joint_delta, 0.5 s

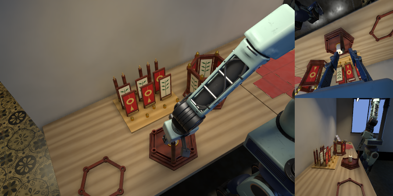R joints -77 23 -7 123 -33 34 106, 252 367 233, 35 -4 -94, 13 99 1, 41. Torso joints 432. Base. Camera -133 605 984, 61 -25 -75, -48 -87 -10

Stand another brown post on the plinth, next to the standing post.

R636482514490507449271500 B500500500
